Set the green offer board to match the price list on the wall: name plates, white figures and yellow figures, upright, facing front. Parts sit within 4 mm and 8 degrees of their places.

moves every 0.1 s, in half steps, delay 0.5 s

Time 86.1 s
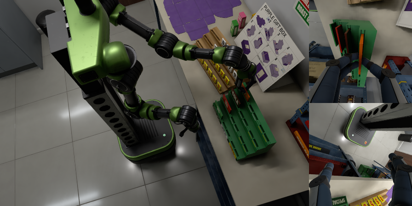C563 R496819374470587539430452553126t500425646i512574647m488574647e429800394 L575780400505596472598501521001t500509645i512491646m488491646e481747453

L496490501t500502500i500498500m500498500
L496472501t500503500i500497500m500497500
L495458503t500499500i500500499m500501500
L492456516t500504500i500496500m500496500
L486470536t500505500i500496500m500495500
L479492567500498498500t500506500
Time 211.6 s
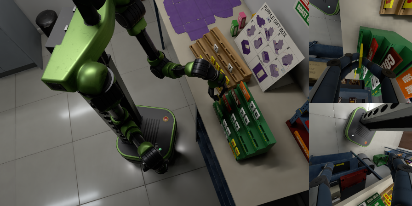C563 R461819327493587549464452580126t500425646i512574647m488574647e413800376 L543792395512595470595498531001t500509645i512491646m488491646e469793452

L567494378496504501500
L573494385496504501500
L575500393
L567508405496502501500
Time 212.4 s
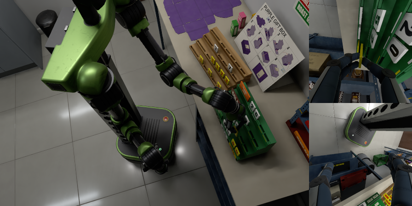C563 R461819327493587549464452580126t500425646i512574647m488574647e412800376 L560792350508594466596502526001t500509645i512491646m488491646e485771425

L502502501
hold
hold
L499498502500500498500
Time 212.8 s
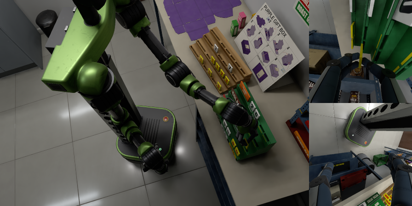C563 R461819327493587549464452580126t500425646i512574647m488574647e412800377 L569795335506594465597503525001t500509645i512491646m488491646e493757416

hold
hold
hold
hold
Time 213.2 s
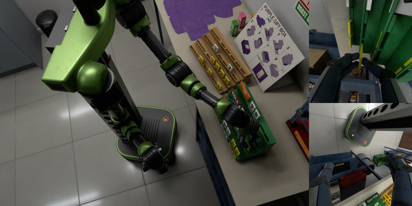C563 R461819327493587549464452580126t500425646i512574647m488574647e412800377 L570797334507593465597503525001t500509645i512491646m488491646e493755415

hold
L499498504
hold
hold
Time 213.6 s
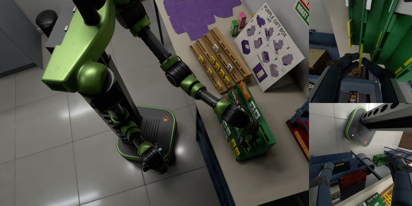C563 R461819327493587549464452580126t500425646i512574647m488574647e412800377 L570797334507593465597502525001t500509645i512491646m488491646e493755415

L497508505
L497520505501502498500
L496524507
L496518509501502498500
L496512507504500499500
L499508502506500499500
L501514494511500501500
L500516492515500502500
L499514494513500501500
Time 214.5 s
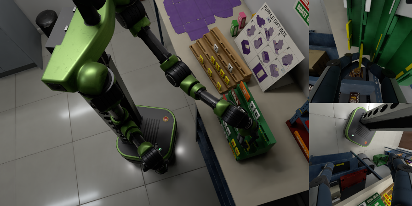C563 R461819327493587549464452580126t500425646i512574647m488574647e412800377 L570799335508593465597501525001t500509645i512491646m488491646e493757416

L498506499508500500500
hold
hold
hold
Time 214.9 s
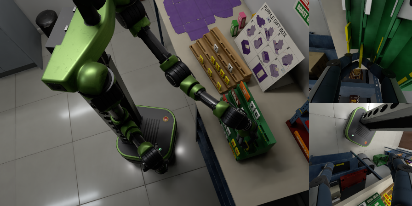C563 R461819327493587549464452580126t500425646i512574647m488574647e412800377 L570802335508594468597500524001t500509645i512491647m488491646e493756415

hold
L497498503t500494498i500506498m500506498
Lt500501500i500501500m500501500
L497494503t500502500i500498500m500499500
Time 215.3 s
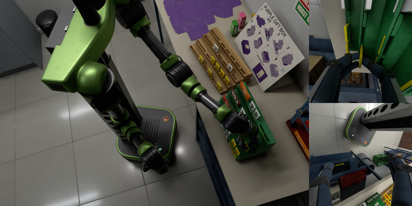C563 R461819327493587549464452580126t500425646i512574647m488574647e412800377 L570804334508596474597499524001t500509645i512491646m488491646e494750412

L497490503t500502500i500497500m500497500
L497472503t500503500i500496500m500496500
L497456505t500499500i500500499m500500499
L488452519t500505500i500495500m500495500
L477460539
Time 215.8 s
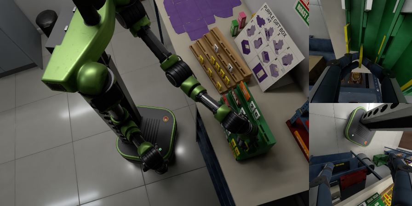C563 R461819327493587549464452580126t500425646i512574647m488574647e412800377 L570804334508596474597499524002t500510645i512491647m488491647e494750412

L458476570500498500500t500505500
L444484592
L433494611500498500500i500499500
L428498619500498498500
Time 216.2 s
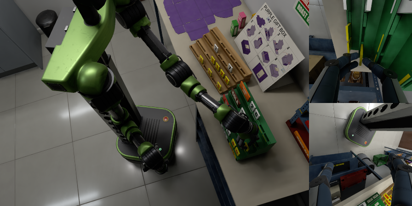C563 R461819327493587549464452580126t500425646i512574647m488574647e412800377 L570800334508596474597499524008t500513645i512488647m488488647e494750412

L427502623501496498500
L430504626
L437506627502496500500
L441508630502496500500
